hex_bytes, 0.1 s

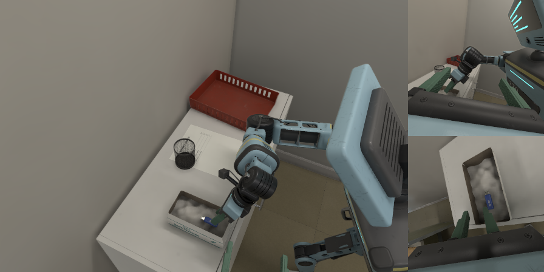R 54 839 391, -50 86 -6, 42 31 85, 31. L 125 649 213, 22 6 97, 97 5 -23, 110. Camera 978, 1 76 65, 100 -1 0

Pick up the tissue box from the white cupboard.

7D17A782B78584279BB7E800800800800800800000
